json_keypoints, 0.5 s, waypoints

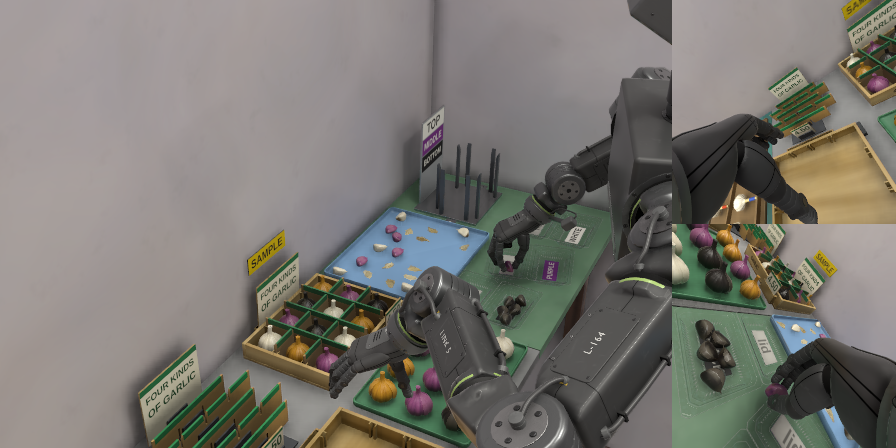R 264 -392 53, 2 2 -100, 96 26 3, 12, tips 13 25 105, 21 49 106, 5 51 105, -9 35 51, -18 34 46. L 436 180 199, 0 0 -100, -100 0 0, 81, tips 13 10 103, 18 -89 104, 3 -90 105, -11 -90 102, -24 -88 86. Base. Camera 265 1099 1033, 20 -83 -52, -98 -22 -3
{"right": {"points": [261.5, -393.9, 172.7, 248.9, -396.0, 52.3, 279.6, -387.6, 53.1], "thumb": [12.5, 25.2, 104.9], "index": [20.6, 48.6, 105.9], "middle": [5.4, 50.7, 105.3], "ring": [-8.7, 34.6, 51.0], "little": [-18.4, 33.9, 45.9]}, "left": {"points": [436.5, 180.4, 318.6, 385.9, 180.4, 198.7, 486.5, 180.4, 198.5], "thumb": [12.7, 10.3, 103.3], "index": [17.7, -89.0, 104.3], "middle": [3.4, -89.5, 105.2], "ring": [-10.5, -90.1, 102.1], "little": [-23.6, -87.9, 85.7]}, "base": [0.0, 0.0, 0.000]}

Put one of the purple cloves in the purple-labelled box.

{"right": {"points": [172.5, -424.3, 150.2, 163.3, -424.5, 30.1, 183.2, -425.3, 30.2], "thumb": [13.7, 30.2, 102.9], "index": [19.3, 46.2, 105.0], "middle": [5.2, 48.3, 104.5], "ring": [-8.7, 34.6, 50.0], "little": [-18.1, 33.9, 45.9]}, "left": {"points": [436.8, 180.6, 318.2, 386.3, 180.4, 198.3, 486.9, 180.4, 198.2]}, "base": [-0.1, -0.1, 0.000]}
